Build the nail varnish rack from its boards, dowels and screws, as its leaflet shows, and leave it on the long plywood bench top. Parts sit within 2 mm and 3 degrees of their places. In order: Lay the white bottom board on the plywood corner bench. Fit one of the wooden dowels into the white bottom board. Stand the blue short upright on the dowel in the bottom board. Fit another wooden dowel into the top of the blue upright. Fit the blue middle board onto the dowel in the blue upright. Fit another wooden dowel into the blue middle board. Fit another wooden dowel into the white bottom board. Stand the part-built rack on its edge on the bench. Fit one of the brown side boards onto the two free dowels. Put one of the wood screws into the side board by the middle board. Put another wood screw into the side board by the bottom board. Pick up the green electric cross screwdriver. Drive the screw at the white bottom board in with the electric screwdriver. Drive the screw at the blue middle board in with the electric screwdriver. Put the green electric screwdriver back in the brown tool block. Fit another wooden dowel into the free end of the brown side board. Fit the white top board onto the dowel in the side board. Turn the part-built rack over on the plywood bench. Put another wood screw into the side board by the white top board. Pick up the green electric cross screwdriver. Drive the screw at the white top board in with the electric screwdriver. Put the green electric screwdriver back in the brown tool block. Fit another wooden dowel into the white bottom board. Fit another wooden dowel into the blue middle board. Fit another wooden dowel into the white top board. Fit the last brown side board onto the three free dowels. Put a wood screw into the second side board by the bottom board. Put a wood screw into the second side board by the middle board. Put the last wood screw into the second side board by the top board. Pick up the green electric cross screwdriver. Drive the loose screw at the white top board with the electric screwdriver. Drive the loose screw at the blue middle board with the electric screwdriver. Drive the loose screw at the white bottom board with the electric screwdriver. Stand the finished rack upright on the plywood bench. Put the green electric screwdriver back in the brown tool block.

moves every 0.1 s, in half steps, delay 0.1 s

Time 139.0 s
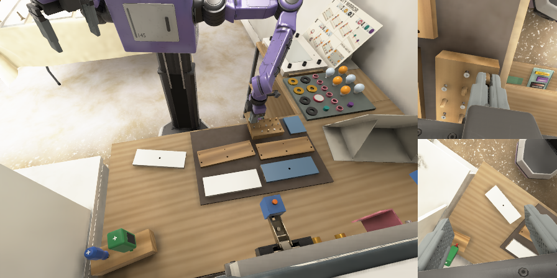C556 R420570367482598503557508582094e395532441 L552687396500600500484500599007e580593465

L462408487
L432410474
L398424459
L373444450
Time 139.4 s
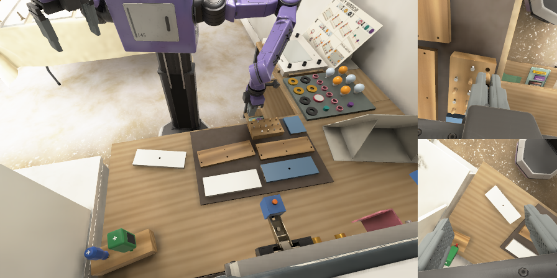C556 R420570367482598503557508582094e395532441 L545672394500600500484500599007e580592467

L359462445
L353474443
L350484443e455550364
L350490443e440550363
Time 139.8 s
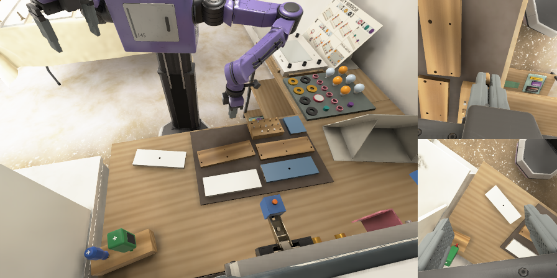C556 R419570367482598503557508582094e395532441 L522665384500600501484499599007e578598449

L348498443e427552368
L349500442
L349504442
L350508443
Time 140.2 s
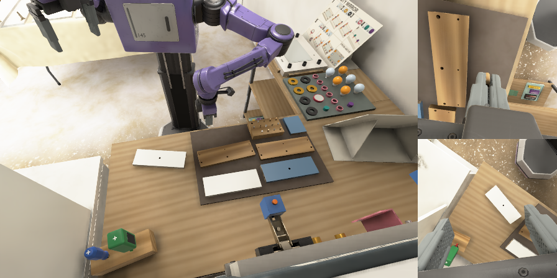C556 R420570367482598503557508582094e395532441 L497664374500600501484499599007e566606426

L350514443
L352520444497500500500
L352528444
L356538445
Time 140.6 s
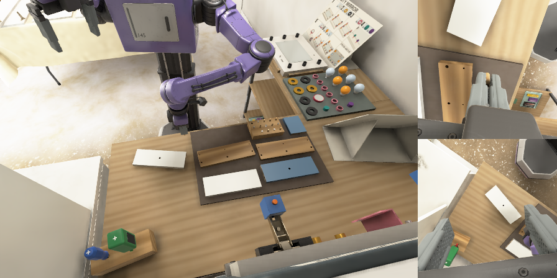C556 R419570367482598503557508582094e395532441 L471667364501600501484499599007e547611408

L364556445
L377572451
L409586465
L444590478
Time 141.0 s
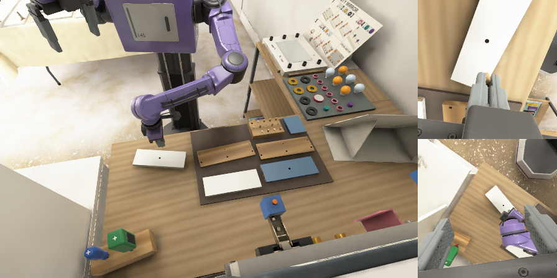C556 R419570367482598503557508582094e395532441 L449676356501600501484499599007e523615399

L476582489
L495568494
L502544497
hold
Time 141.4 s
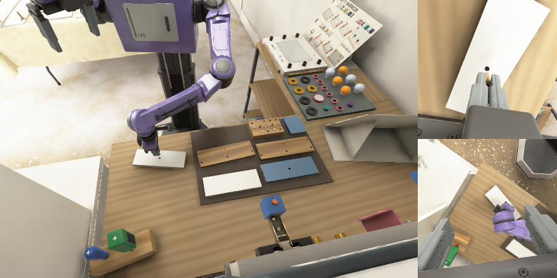C556 R419570367482598503557508582094e395532441 L443689354500600500484500599007e513621399

L501508498
hold
hold
hold
L503508502
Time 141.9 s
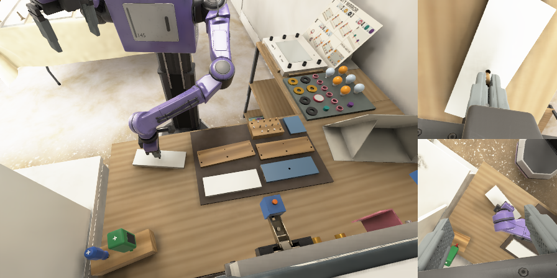C556 R419570367482598503557508582094e394532441 L444691353500600500484500599007e512622400

L503516502
L502522504
L502520501
L502514501
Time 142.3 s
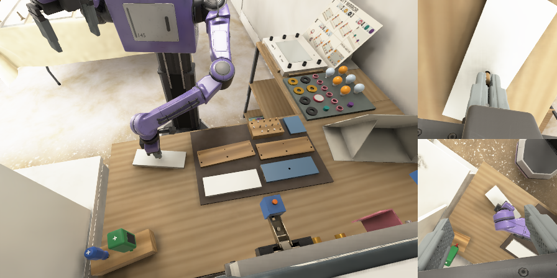C556 R419570367482598503557508582094e394532441 L444693354500600500484500599007e512623400

hold
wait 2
L500508500
L500512500
L502512501
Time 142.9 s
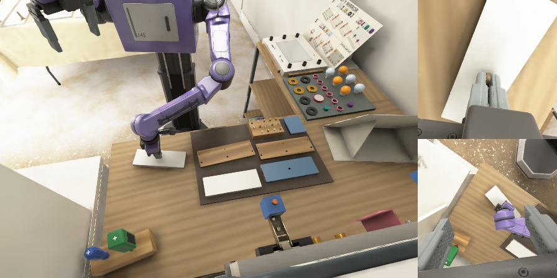C556 R419570367482598503557508582094e394532441 L444694354500600500484500599007e512624400

hold
L502506501
L502504501503500500512
hold
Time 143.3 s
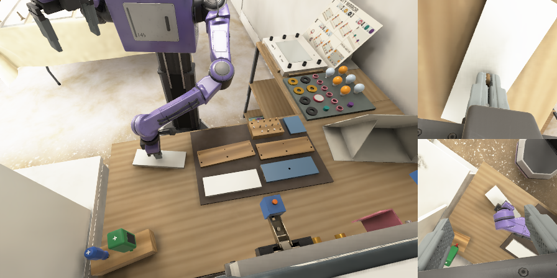C556 R419570367482598503557508582094e394532441 L444695354500600499484501599007e512624401

L500502500
hold
L499496502
L499486502
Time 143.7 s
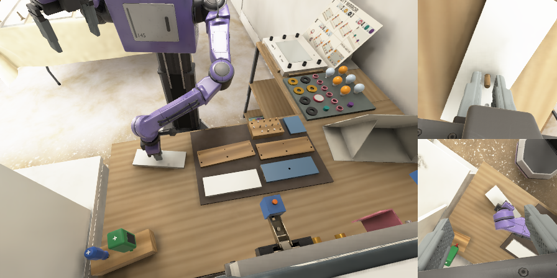C556 R419570367482598503557508582094e395532441 L444695354500600501484499599019e512624401

L500476497
L502476484
L505488474
L505506476
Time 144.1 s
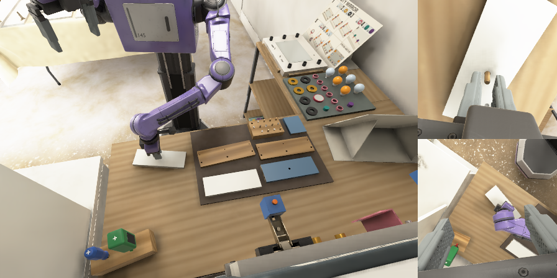C556 R419570367482598503557508582094e395532441 L444692353500600501484499599019e512623400

L502522487
L500530497
L500536500
L500534500
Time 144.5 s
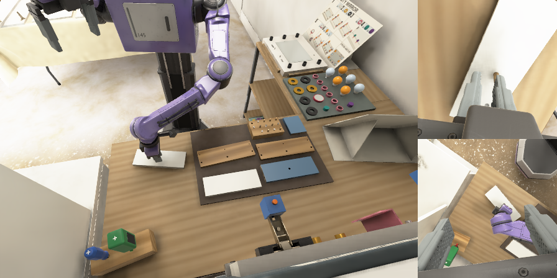C556 R419570368482598503557508582094e395532441 L445693350500600501484499599019e510623400

hold
hold
hold
L501514498
L501498498498500499500
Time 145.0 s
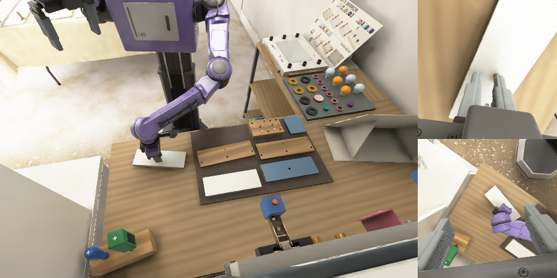C556 R420570368482598502557508582094e394532441 L445694350500600501484499599019e510623400

L501474498
L506448502
L526422509500506503500e551474496
L553412522504514505540e580470500
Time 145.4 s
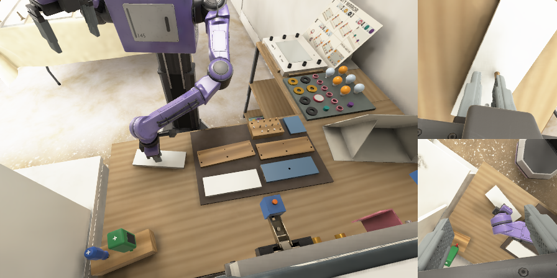C556 R419570367482598503557508582094e394532441 L445691350500600500484500599019e511622399

L589416531507524510540
L619430541510532513540
L640446547512538514535
L649460551514540515500
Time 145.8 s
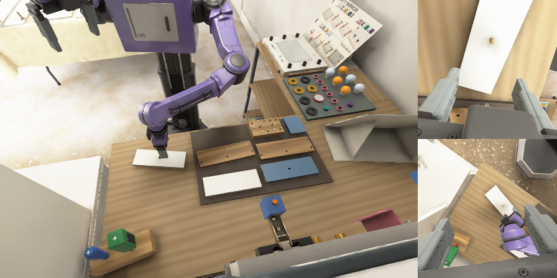C556 R419570367482598503557508582094e395532441 L457677354495600503495497600079e528617401

L652470554514542515500
L652476557515542516500
L654480558515544516500
L655484556515544516500
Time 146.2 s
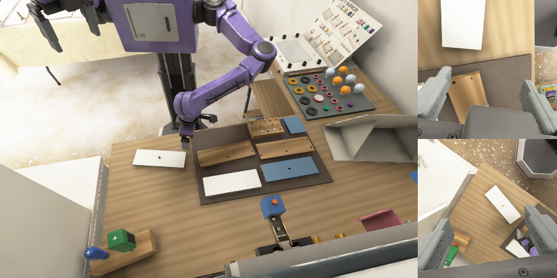C556 R419570367482598503557508582094e395532441 L482671363488599511519491598094e551612412

L655486556514544518500
L657490557514544518500
L657492557514544518500
L657492557514546515500
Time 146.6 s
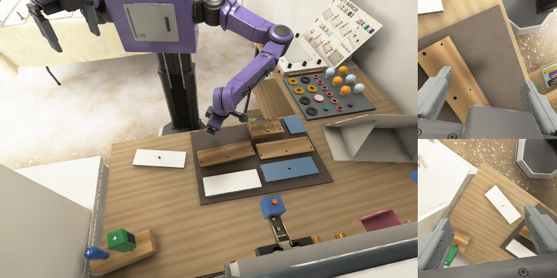C556 R419570367482598503557508582094e395532441 L508668373482596523544487589094e567606427

L658494556514546515500
L658496556514544515500
L658500556514544518500
L660502557514544518500
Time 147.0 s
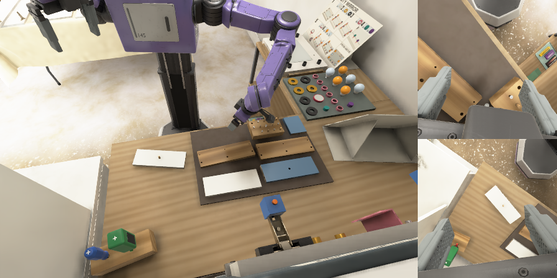C556 R419570367482598503557508582094e395532441 L534667382481592534567487573094e574601440

L661504555514544518500
L660506557514544515500
L658510556514544515500
L660516557514544515500
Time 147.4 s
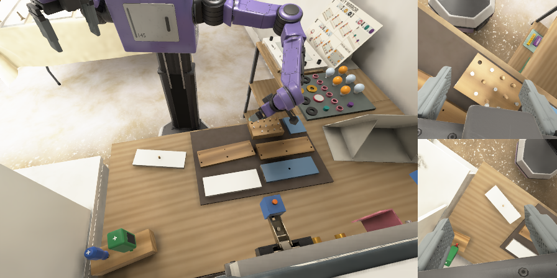C556 R419570367482598503557508582094e395532441 L560668391481587545584490553094e577598447

L659524554514542515500
L655536553514542515500
L640556547512538514500e486524472
L619572541509532512500
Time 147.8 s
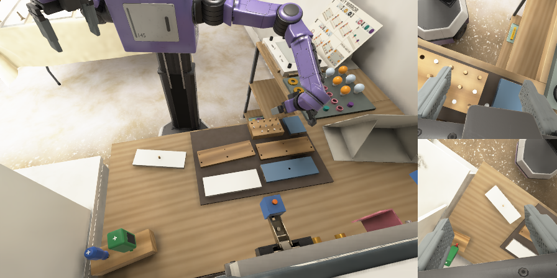C556 R419570367482598503557508582094e395532441 L586671401486582556595496531094e577599447

L581578528505520506500
L545570516503512502500
L518546506
L506524502
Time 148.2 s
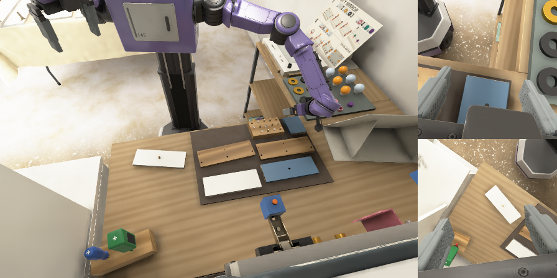C556 R420570367482598503557508582094e394532441 L602683406489579561598501517094e574604441

hold
hold
hold
hold
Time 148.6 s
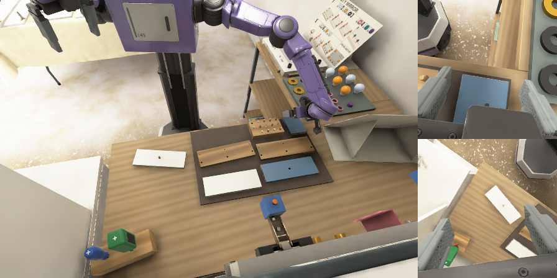C556 R419570367482598503557508582094e394532441 L603686406490579561599500516094e573606440

L500518500
L502534501
L502546501
L503544500
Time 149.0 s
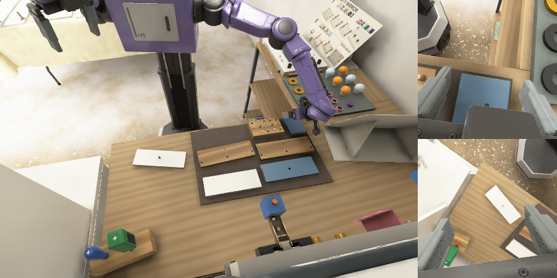C556 R419570367482598503557508582094e394532441 L603690407490579561599500516094e573607439

L501542498
L500536500
L500526500
hold
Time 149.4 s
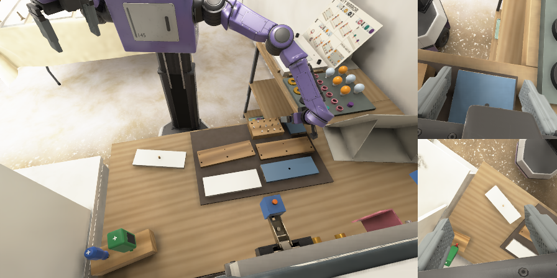C556 R420570367482598503557508582094e394532441 L603697406490578561599500516094e570611435

hold
hold
hold
L499498502498500499460
L499498502500500500460
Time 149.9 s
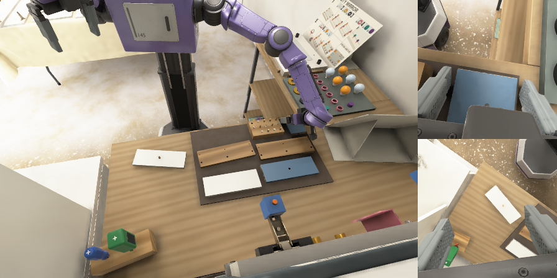C556 R419570367482598503557508582094e394532441 L603698406490579561599500516094e569613434

L500498500500500500460
L500500500500500500490
L498500499500500500490
L498500499500500500490
hold
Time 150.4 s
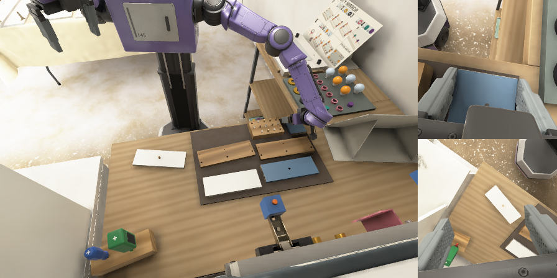C556 R419570367482598503557508582094e394532441 L603698406490579561599500516080e570612434

hold
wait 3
L499476502
L499452502
L497428500499500502500
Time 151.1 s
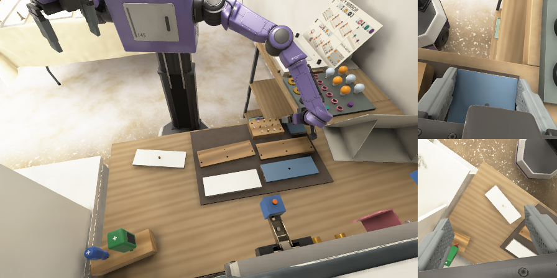C556 R420570367482598503557508582094e394532441 L603696406490579561599500516080e570612435

L490416497498502503500
L463412490492508507500
L434414478485516514500
L400424467479524522500
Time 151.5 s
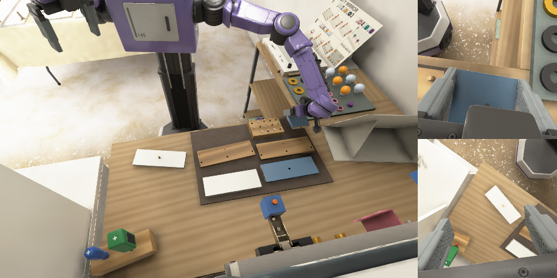C556 R420570367482598503557508582094e394532441 L600683405490580559599502513080e574604441

L377436458472530527500
L360450453470534530500
L353462450468536533500
L348470449466538535500
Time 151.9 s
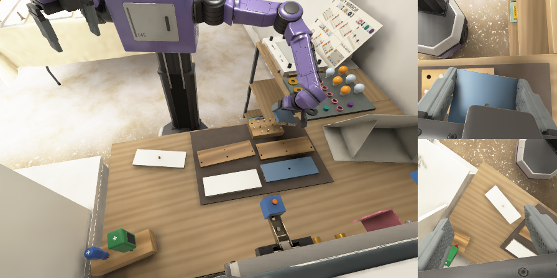C556 R419570367482598503557508582094e394532441 L580672398488587547598517494080e578598451

L347474448465538536500
L345478447464538535500
L342480447464538535500
L342484447462538537500
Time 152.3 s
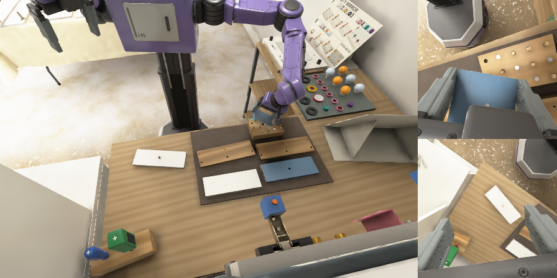C556 R419570367482598503557508582094e394532441 L555668389480592533589531468080e578597452

L342486447462538537500
L342486447462540537500e488514463
L341488449462540537500e484520455
L341490449462540537500
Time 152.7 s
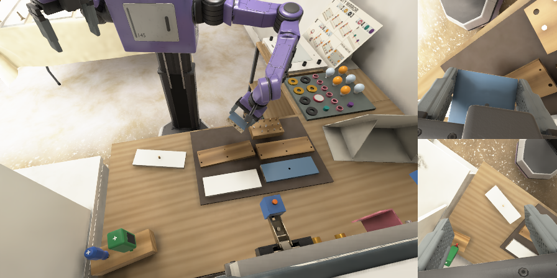C556 R419570367482598503557508582094e395532441 L529666380467592519572538441080e577598447

L340492450464540538500
L338492449464540538500
L338494449462540537500
L340496450462538537500
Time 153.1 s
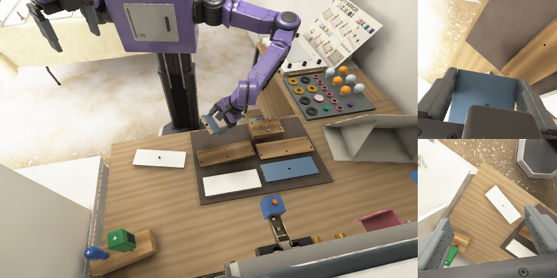C556 R419570367482598503557508582094e395532441 L503664372452587510547535419080e573601438

L342500451462538537500e451544431
L342504451464538535500
L340508453464538535500
L342516454464536535500
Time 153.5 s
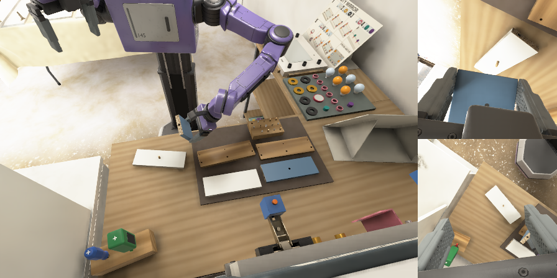C556 R419570367482598503557508582094e395532441 L477664363437578506521524405080e566607426

L346526455465534534500
L363546460469532532500
L382564467474526525500
L420572477481518518500
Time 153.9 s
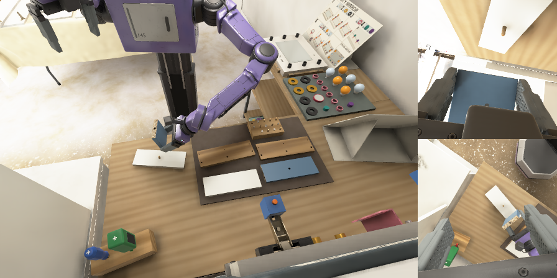C556 R419570367482598503557508582094e395532441 L452669356425566506498507400080e552616414

L454568488
L482548494
hold
hold
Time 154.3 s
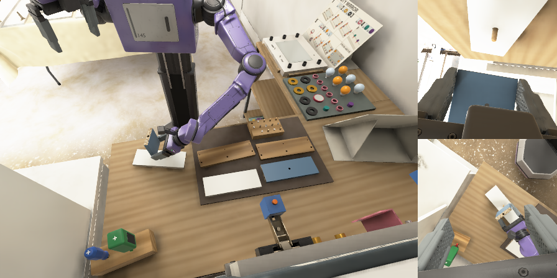C556 R419570367482598503557508582094e395532441 L445679354422562506492500400080e542624411

hold
hold
L500520500501500506500
L500536500502500511500
L502548501502500514500
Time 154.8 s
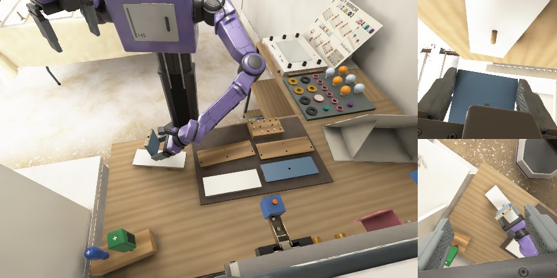C556 R419570367482598503557508582094e395532441 L444680354421562506492500400080e542625411

L500546500
L500540500
L500534500
L500528500499500502500
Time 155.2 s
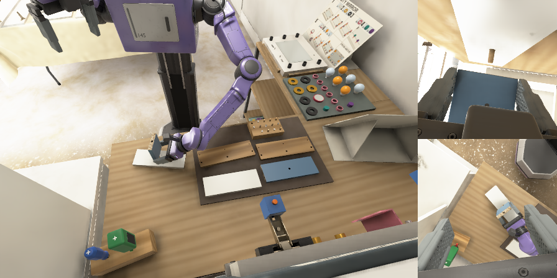C556 R420570367482598503557508582094e395532441 L445688353418557507492500400080e539631412

L500524500
hold
L500508500
hold
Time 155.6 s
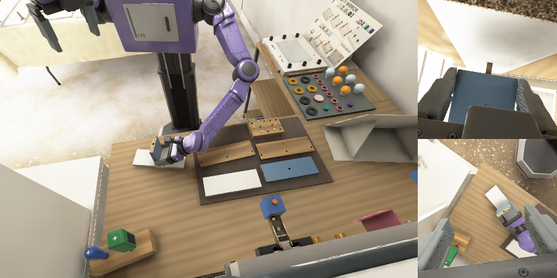C556 R419570367482598503557508582094e395532441 L444692353417556507492500400080e538633413

hold
hold
L502510501
L502518501
L502526501
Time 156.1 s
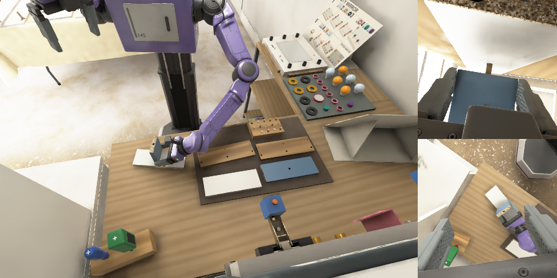C556 R419570367482598503557508582094e395532441 L444692353417556507492500400080e537633413

L500530500
L500534500
L502536501
L502534501
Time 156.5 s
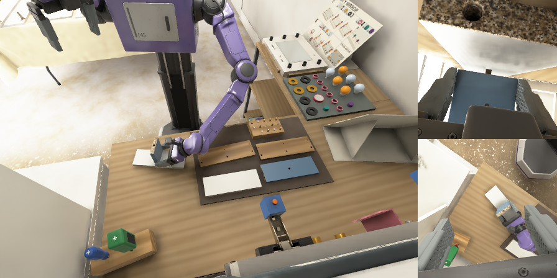C556 R419570368482598502557508582094e395532441 L444694353417555507492500400080e536634413

hold
hold
hold
L502514501
L502504501
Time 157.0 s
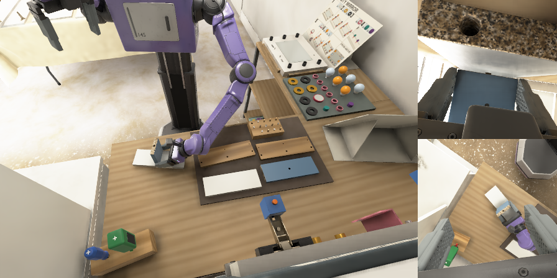C556 R419570368482598502557508582094e394532441 L444695353416554507492500400080e535635413

L502502501
L502502501499500494515
hold
L500498500
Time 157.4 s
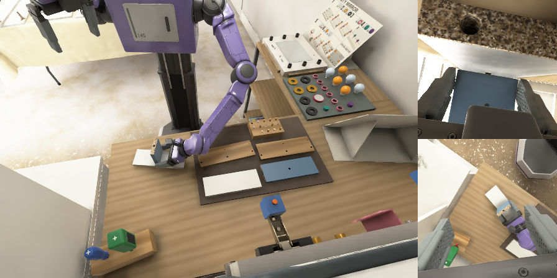C556 R419570367482598503557508582094e395532441 L445696353417555507492500400094e536635413

hold
hold
hold
L503498500
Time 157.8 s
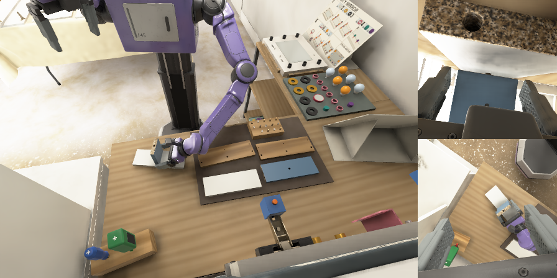C556 R419570367482598503557508582094e395532441 L445696354418556507492500400094e536634413

L516482499
L532466497
L551448496502498501500
L565440496504494501500
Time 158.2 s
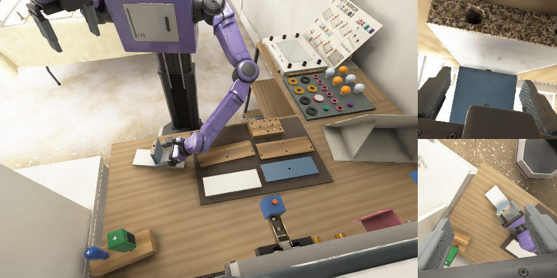C556 R419570367482598503557508582094e395532441 L447693353418556507492500400094e538633413

L585432503512480501500
L601428508520462500500
L611434515529446502500
L610444520533436502500
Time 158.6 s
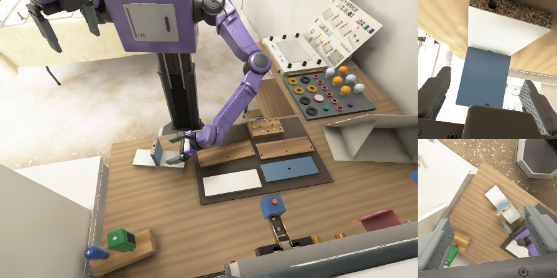C556 R419570367482598503557508582094e395532441 L460683353417556501502505400094e551626419

L603456522538432503500
L596464522538430503500
L590470523539430502500
L588474523539430502500
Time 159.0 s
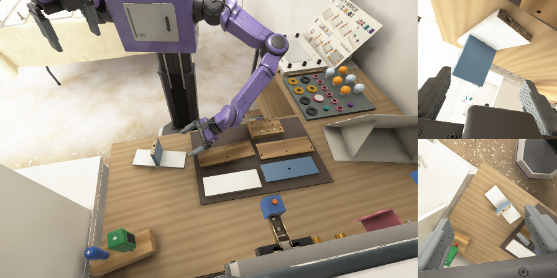C556 R420570367482598503557508582094e395532441 L478674357420557481539525411094e567617433

L586478522539430502500
L585480523538428503500
L584482525538428503500
L584484525538428503500
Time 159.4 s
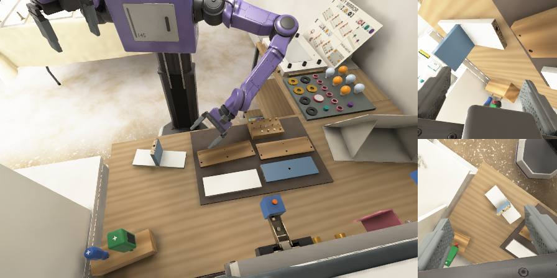C556 R419570367482598503557508582094e395532441 L493670361432563463570542442094e576606445

L584486525539430502500
L582488527539430502460
L581488528539428502460
L583490529539428502460
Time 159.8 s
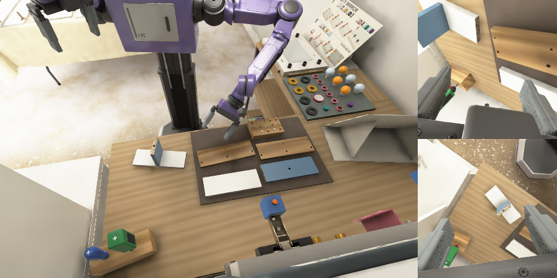C556 R419570367482598503557508582094e395532441 L507667365448571453585551484086e579597456

L582492531539428502462e504464545
L582492531539428502500e501466536
L580494533539428502500
L582494534539428502500
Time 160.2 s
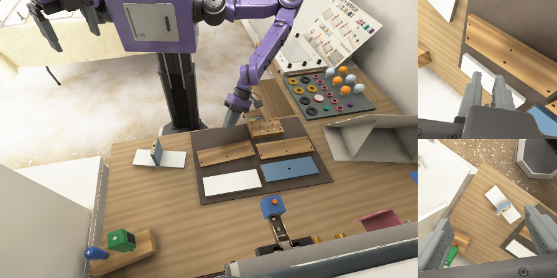C556 R419570367482598503557508582094e395532441 L521666371468582452581550531018e580591464

L581496535537428500500
L580496537537428500500
L580500537537428500500
L578502539539428502500
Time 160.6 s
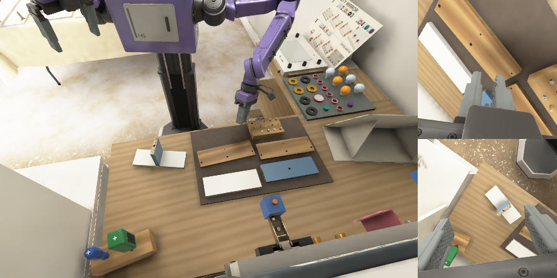C556 R419570367482598503557508582094e395532441 L535665377485591461558539571018e579588468

L580508540539430502500
L577512540539430502500
L577522540539430502500e500496487
L572536541537432500500e500502480
